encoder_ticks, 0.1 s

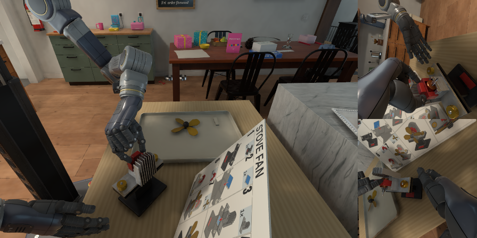R joints 42 12 -30 85 60 -81 31, 472 -115 124, -16 94 -29, 84 -3 -54, 29, tips 55 104 74, 27 143 97, 4 154 102, -18 145 97, -40 123 85. L joints 19 40 -47 81 57 -71 -80, 550 0 169, 48 -10 -87, 20 98 -1, 17, tips 15 -24 124, 15 -68 125, 7 -44 64, -10 -43 57, -22 -41 52. Torso joints 662. Base. Camera 801 -249 497, -37 74 -56, 90 45 -1
2528,2189,1712,3013,2736,1126,2403,29,55,104,74,27,143,97,4,154,102,-18,145,97,-40,123,85,2259,2506,1515,2972,2702,1238,1134,17,15,-24,124,15,-68,125,7,-44,64,-10,-43,57,-22,-41,52,662,0,0,2048

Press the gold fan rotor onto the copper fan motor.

2528,2189,1712,3013,2736,1126,2403,29,55,104,75,27,144,96,4,154,102,-18,145,97,-40,123,85,2267,2505,1516,2999,2699,1219,1150,20,15,-22,124,14,-70,125,6,-44,71,-10,-41,63,-21,-39,58,662,0,0,2048
